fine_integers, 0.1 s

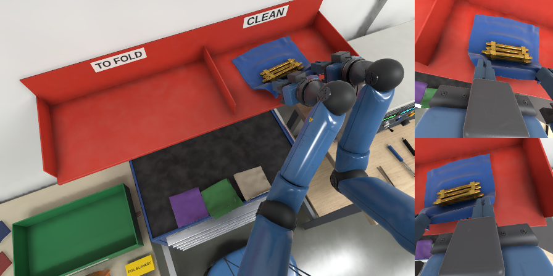R 621 -332 389, 77 2 -64, 3 -100 0, 5. L 604 -184 391, 75 5 -66, 6 -100 0, 4. Base. Camera 244 177 991, 42 -15 -90, -38 -93 -2
62113,-33154,38946,-28349,-373,-13320,504,60440,-18412,39087,-28329,-907,-12919,442,0,0,0

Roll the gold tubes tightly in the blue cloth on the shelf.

63020,-33210,39798,-28575,-402,-12931,448,61391,-18391,39816,-28606,-910,-12341,438,11,-2,1
